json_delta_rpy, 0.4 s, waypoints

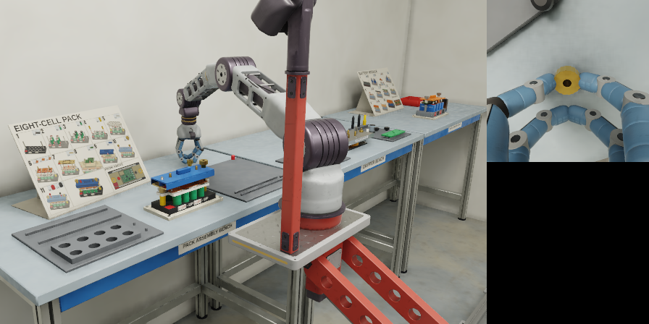R 1010 -237 889, 8 -5 -100, 49 87 0, 19, tips 18 -18 145, 18 18 145, -18 5 140, -18 -5 141. Base. Camera -374 989 1430, 64 -72 -29, -74 -67 1

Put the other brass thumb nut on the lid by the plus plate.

{"arm": {"position": {"x": -35.9, "y": 46.3, "z": 28.4}, "rotation": {"roll": 0.2, "pitch": 0.9, "yaw": 13.2}, "grip": 0.04, "thumb": {"thumb_x": 0.1, "thumb_y": 27.4, "thumb_z": -13.9}, "index": {"index_x": 0.0, "index_y": -37.3, "index_z": -21.9}, "middle": {"middle_x": 0.0, "middle_y": -22.8, "middle_z": -14.0}, "ring": {"ring_x": 0.0, "ring_y": 23.6, "ring_z": -14.4}}, "base": {"forward": 0.0, "left": 0.1, "turn_left": 0.0}}
